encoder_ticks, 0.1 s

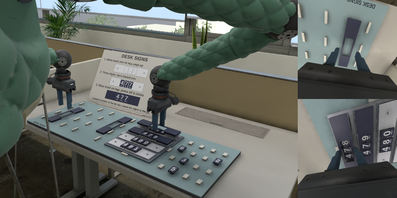R joints 72 64 -109 110 67 -60 -6, 620 -390 54, 1 0 -100, -86 51 -1, 42. L joints 63 30 -89 93 66 -78 34, 746 53 71, 0 -1 -100, 52 85 -1, 51. Torso joints 818. Camera -483 -435 560, 94 8 -34, 9 -100 3
2869,2772,811,3299,2816,1360,1981,42,2766,2394,1031,3111,2794,1159,2435,51,818

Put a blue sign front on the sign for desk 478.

2862,2769,809,3293,2812,1367,1975,36,2766,2394,1031,3111,2794,1159,2435,51,818
